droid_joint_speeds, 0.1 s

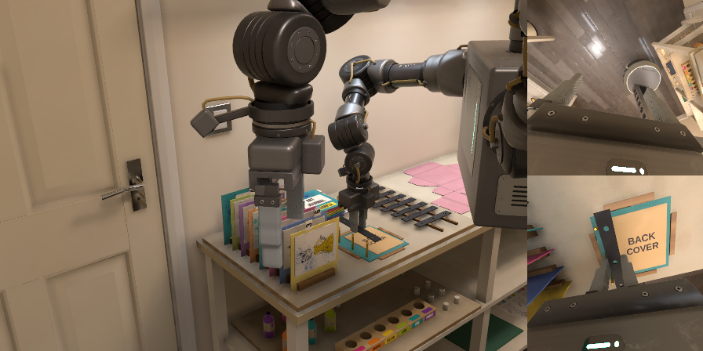R joints 84 39 -119 127 -72 -24 37, 362 -292 868, 1 -11 -99, -64 -76 8, 21. L joints -7 134 10 112 -71 39 126, 383 501 1247, 0 0 -100, 0 -100 0, 110. Torso joints 811. Base. Camera 258 1029 1521, 25 -90 -35, -97 -25 -4

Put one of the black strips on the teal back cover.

[0.02, -0.25, 0.00, -0.11, -0.12, 0.06, 0.19, 1.00, 0.00, 0.00, 0.00, 0.00, 0.00, 0.00, 0.00, 0.00, 0.000, 0.000, 0.000, 0.00]
